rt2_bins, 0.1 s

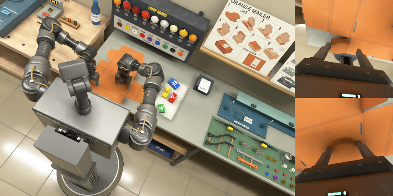R 517 4 15, 0 0 -100, 2 -100 0, 80. L 411 194 50, 0 -5 -100, 2 -100 5, 81. Base. Camera -244 -242 1369, 48 3 -88, 38 -91 18

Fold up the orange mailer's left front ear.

0 128 128 128 128 128 128 69 128 121 134 126 128 128 70 128 128 128
